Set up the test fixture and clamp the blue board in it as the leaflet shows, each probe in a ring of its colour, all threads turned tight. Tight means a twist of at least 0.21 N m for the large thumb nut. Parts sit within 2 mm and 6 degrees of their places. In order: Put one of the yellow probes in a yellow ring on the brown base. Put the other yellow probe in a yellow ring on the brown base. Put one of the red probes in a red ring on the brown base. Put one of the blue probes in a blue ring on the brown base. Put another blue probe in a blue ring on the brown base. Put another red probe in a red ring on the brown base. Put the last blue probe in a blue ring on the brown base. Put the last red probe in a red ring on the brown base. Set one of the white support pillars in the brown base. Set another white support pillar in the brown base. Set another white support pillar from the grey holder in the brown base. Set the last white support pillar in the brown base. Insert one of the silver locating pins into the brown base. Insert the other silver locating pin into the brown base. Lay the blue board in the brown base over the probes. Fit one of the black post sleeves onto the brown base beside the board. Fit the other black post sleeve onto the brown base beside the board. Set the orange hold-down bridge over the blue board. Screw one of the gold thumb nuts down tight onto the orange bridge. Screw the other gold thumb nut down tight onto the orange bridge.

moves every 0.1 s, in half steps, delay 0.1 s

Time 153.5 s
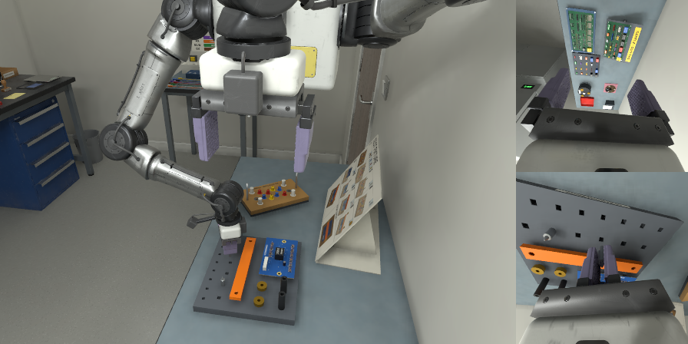C530 R479680444500600500477500597010e406605470 L499548336500600500597500477094e570498376

R519436576
R523454594e497506535
R523470601
R524482604
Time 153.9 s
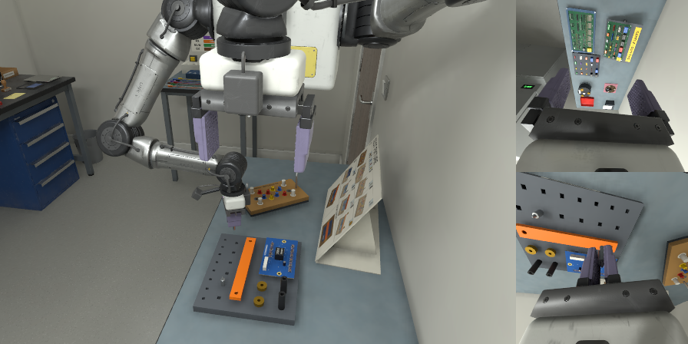C530 R482664459500600499477501597010e403605476 L499548336500600500597500477094e570498376

R525490606
R526496604
R526498604
R526500604503498499500
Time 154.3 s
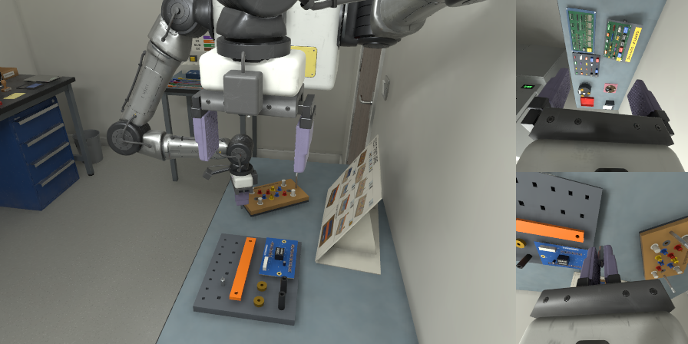C530 R486661478500600500477500597010e406608487 L499548336500600500597500477094e570498376

R523502605
R524506604e524510553
R524512604e526510553
R524524596e527508551
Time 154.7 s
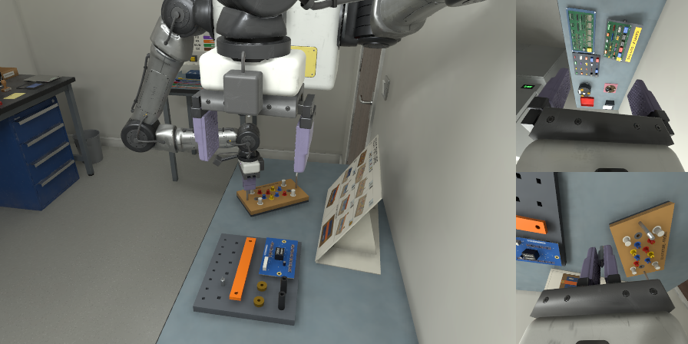C530 R492662503500600501476499597010e410610500 L499548336500600500597500477094e570498376

R523538594e528508549
R519552576e529506536
R512560550e524506519
R504558522e517506507
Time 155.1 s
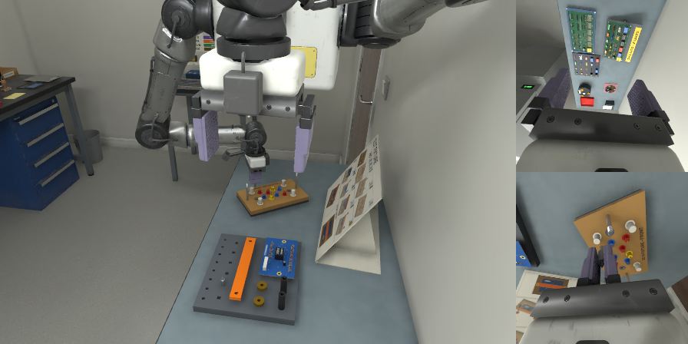C530 R496669522500600501476500597010e416612509 L499548336500600500597500477094e570498376

R500548509e512506499
R501534503
R500522500
R499514497
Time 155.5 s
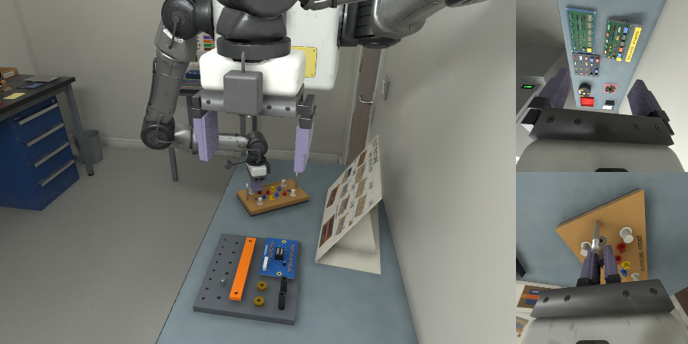C530 R497680525500600501476499597010e419613510 L499548336500600500597500477094e570498376

R498506499
R500502500
hold
hold
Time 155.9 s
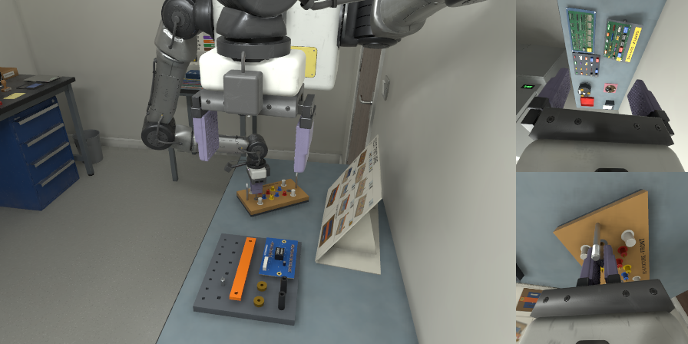C530 R497682525500600501476499597010e419613510 L499548336500600500597500477094e570498376

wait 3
R501502498
R501506498
R501510498
R500512500
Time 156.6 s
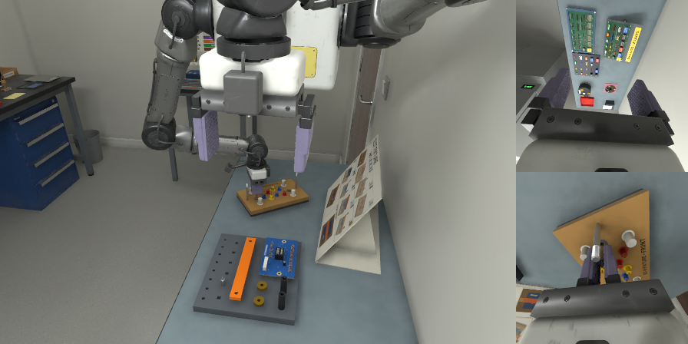C530 R497682525500600501476499597010e420614510 L499548336500600500597500477094e570498376

R502510501
R502508501
R500510500
R500510500
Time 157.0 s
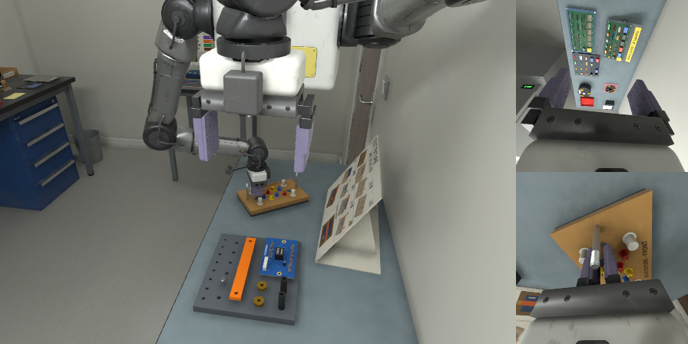C530 R497685525500600501476499597010e420614510 L499548336500600500597500477094e570498376

R500510500
R500510500
R500510500
R500510500
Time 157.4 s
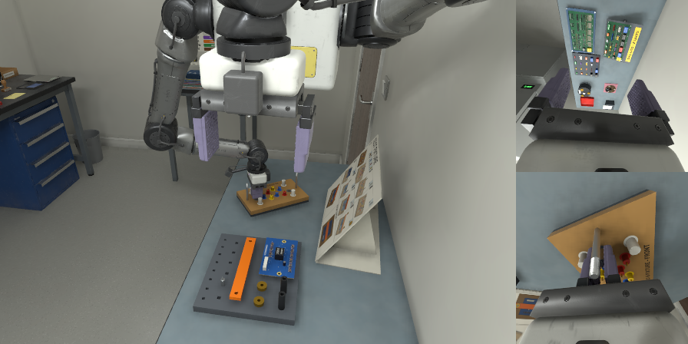C530 R497687525500600501476499597010e421614510 L499548336500600500597500477094e570498376

R500508500
hold
hold
R500500500
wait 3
R500500500500500500510
hold
hold
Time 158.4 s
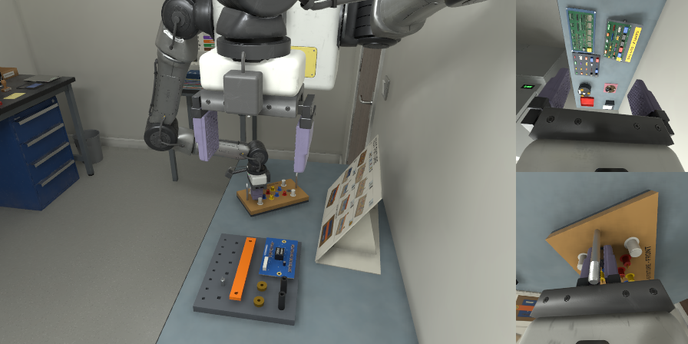C530 R497688525500600501476499597010e422614510 L499548336500600500597500477094e570498376

hold
hold
hold
R500496500
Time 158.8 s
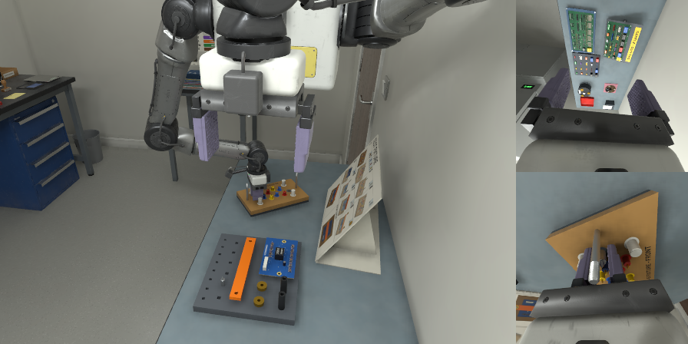C530 R497688525500600501476499597020e422614510 L499548336500600500597500477094e570498377

R500484500
R500468500
R500448500
R498430495
